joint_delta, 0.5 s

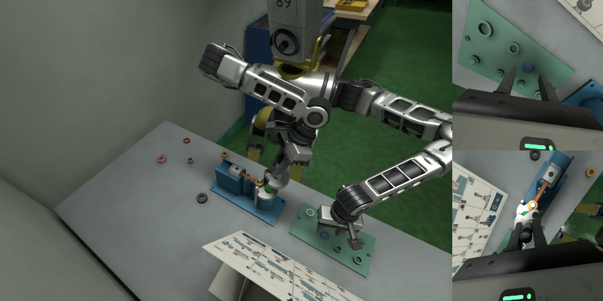R joints 127 -6 -106 88 -63 91 143, 373 44 238, 18 -29 -94, -85 -53 0, 20. L joints 106 51 -123 106 -85 68 59, 429 250 52, 0 0 -100, 15 -99 0, 46. Torso joints 348. Base. Camera 786 74 764, -60 -29 -75, -38 92 -5

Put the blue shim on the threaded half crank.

R494522481507492497506480 L476492495492484479507500 B500500500
